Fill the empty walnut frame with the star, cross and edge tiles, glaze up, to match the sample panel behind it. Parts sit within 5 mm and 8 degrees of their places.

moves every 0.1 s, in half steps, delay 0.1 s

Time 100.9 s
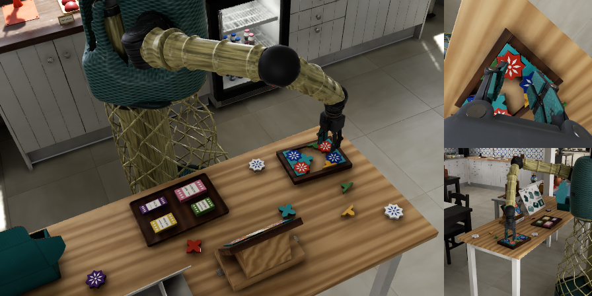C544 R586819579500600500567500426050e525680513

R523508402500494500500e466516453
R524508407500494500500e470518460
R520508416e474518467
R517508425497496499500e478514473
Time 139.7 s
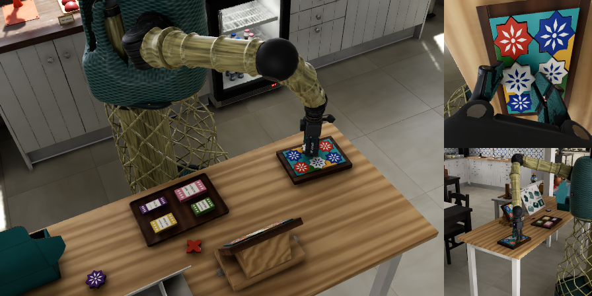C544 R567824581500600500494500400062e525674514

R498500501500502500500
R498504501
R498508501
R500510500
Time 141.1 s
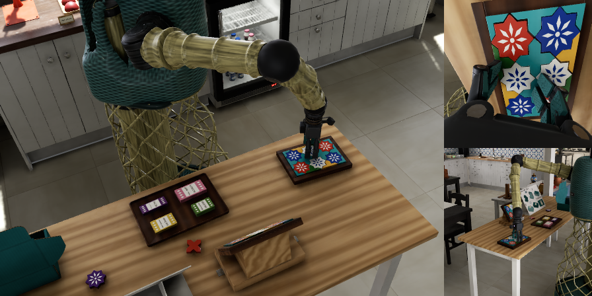C544 R567826581500600500493500400072e526676515

hold
hold
R498478501
R494452502500500500540e483470487
R488426503500500500540e472450482
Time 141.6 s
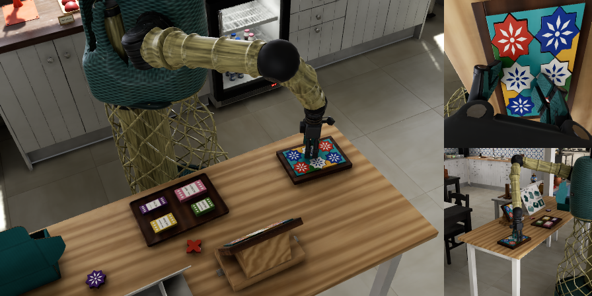C544 R567825581500600500493500400070e525675515

R478410502500500500538e463434483
R466406503e458430482
R457412503e454436480
R459428502e460450482
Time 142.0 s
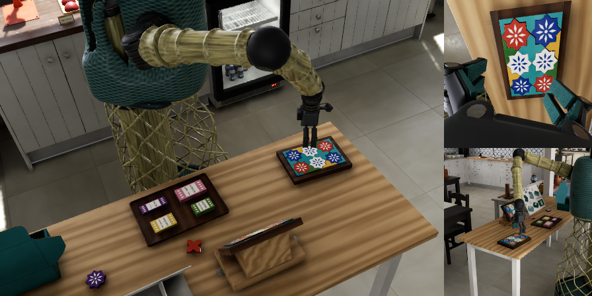C544 R563807582501600500493500400111e518662511

R466448503
R477468501
R485482502
hold
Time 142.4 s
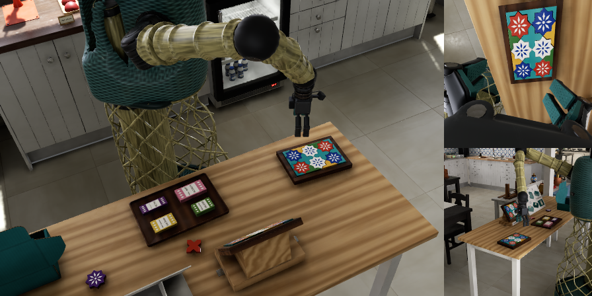C544 R555795582501600500493500400112e510652508

hold
R500500500
hold
hold
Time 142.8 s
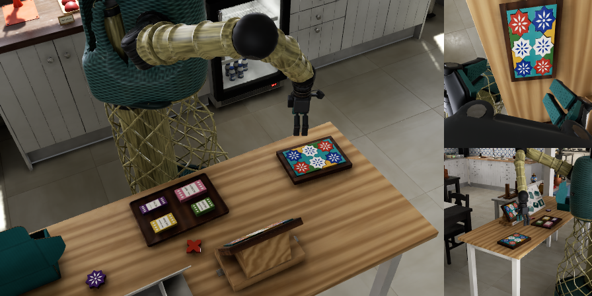C544 R555794582500600500493500400112e510652508

hold
hold
hold
hold
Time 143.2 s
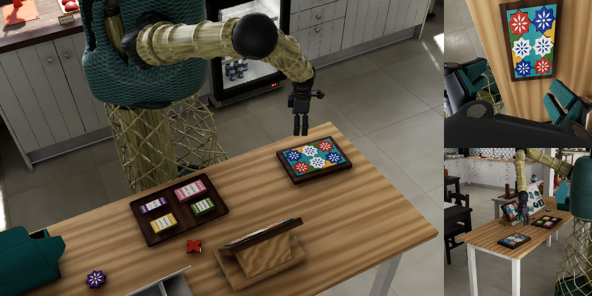C544 R555794582500600500493500400112e510652508

hold
hold
hold
hold
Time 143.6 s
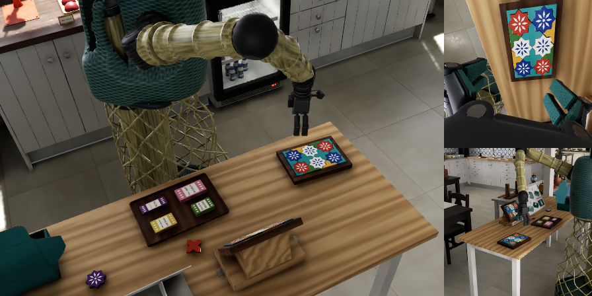C544 R555794582500600500493500400112e510652508

done
